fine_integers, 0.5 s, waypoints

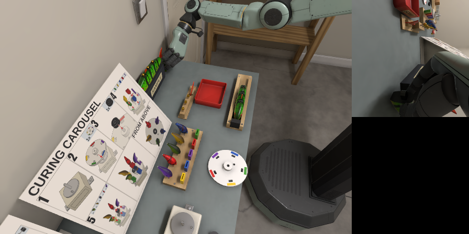R 837 -10 40, 64 29 -71, -39 92 3, 8, tips 19 37 150, 21 76 151, 8 53 90, -13 48 79. Base. Camera 507 693 669, 24 -55 -80, -94 -32 -6
83731,-951,3966,-4579,23227,2247,807,1919,3716,14959,2105,7601,15089,794,5263,8972,-1336,4820,7946,0,0,0

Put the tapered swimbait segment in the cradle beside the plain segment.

82719,-1448,4771,-4579,23231,2245,0,2049,5167,14475,2300,6205,14615,801,5195,8225,-1335,4826,7334,-2,0,1
